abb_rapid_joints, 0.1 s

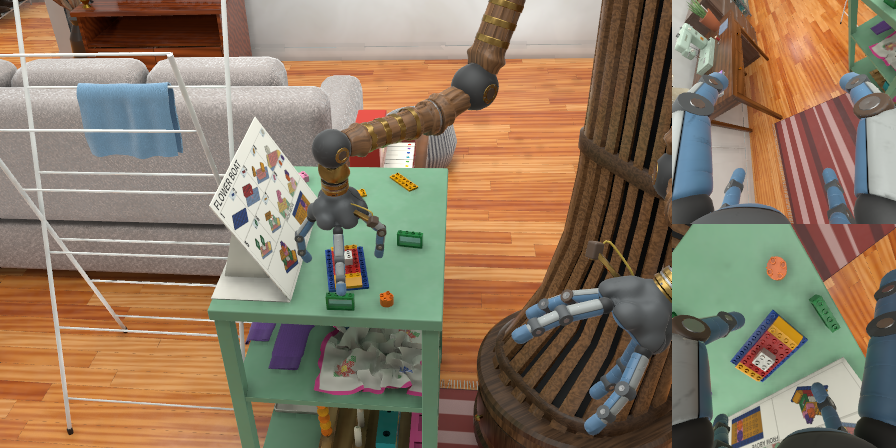R joints -5 18 -5 77 0 -97 37, 651 -165 848, -2 -3 -100, 90 -44 -1, 143, tips 0 -85 179, 146 0 158, 0 78 179, -146 0 157. L joints 20 3 28 109 43 -90 36, 589 492 1042, 71 -27 -65, -29 -95 8, 195, tips 0 110 179, 110 0 179, 0 -110 179, -110 0 179. Torso joints 566. Base. Camera 1195 1073 1869, -33 -75 -57, -90 44 -7
T_ROB_R: MoveAbsJ [-5.2,18.1,-5.3,76.6,-0.1,-96.7,36.6], vmax, fine, tool0;
T_ROB_R: g_MoveTo 143.4;
T_ROB_R: Set_thumb [0.0,-84.5,179.1];
T_ROB_R: Set_index [146.1,0.0,157.6];
T_ROB_R: Set_middle [-0.4,78.4,179.2];
T_ROB_R: Set_ring [-145.6,-0.2,157.3];
T_ROB_L: MoveAbsJ [19.7,3.2,28.1,109.0,43.4,-89.8,36.2], vmax, fine, tool0;
T_ROB_L: g_MoveTo 195.4;
T_ROB_L: Set_thumb [0.0,109.7,178.8];
T_ROB_L: Set_index [109.8,0.0,178.8];
T_ROB_L: Set_middle [0.0,-109.8,178.8];
T_ROB_L: Set_ring [-109.8,0.0,178.8];
Set_torso [566.2];
Set_base [0.0,0.0,0.0];

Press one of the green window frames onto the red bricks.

T_ROB_R: MoveAbsJ [-5.9,20.2,-6.9,73.7,0.1,-96.3,40.3], vmax, fine, tool0;
T_ROB_R: g_MoveTo 127.9;
T_ROB_R: Set_thumb [0.0,-77.5,179.1];
T_ROB_R: Set_index [145.9,0.0,157.4];
T_ROB_R: Set_middle [-0.4,67.5,179.2];
T_ROB_R: Set_ring [-145.7,-0.2,157.2];
Set_base [0.1,0.0,0.0];
